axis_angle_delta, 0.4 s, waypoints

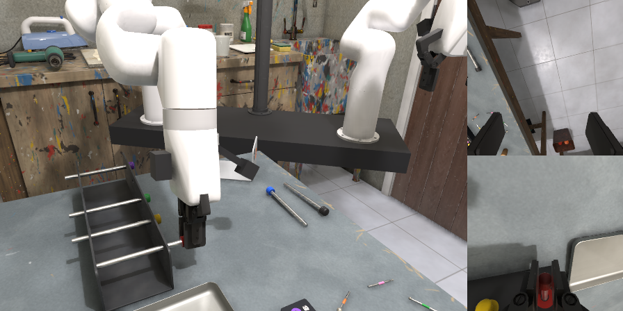R 724 10 68, 26 6 -96, 75 61 25, 15. L 449 406 247, 0 0 -100, -40 92 0, 89. Camera 1121 154 389, -88 -18 -43, -21 98 1

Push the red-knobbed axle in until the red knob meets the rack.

right position: 0.2 -0.2 0.0; rotation: -0.96 0.24 -0.12 0.2; gripper: 0.0
left position: 0.0 0.0 0.0
